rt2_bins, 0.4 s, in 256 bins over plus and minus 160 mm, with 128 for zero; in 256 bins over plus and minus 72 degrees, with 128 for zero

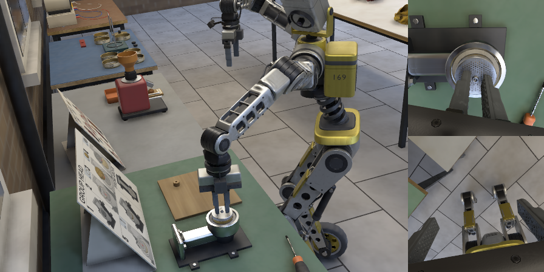R 341 9 1131, 0 0 -100, 0 -100 0, 110. L 212 734 951, 0 0 -100, -94 -35 0, 16. Base. Camera -104 1718 1709, 29 -84 -46, -95 -28 -10

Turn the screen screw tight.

0 128 128 128 128 128 128 0 128 128 128 128 128 200 217 128 128 128
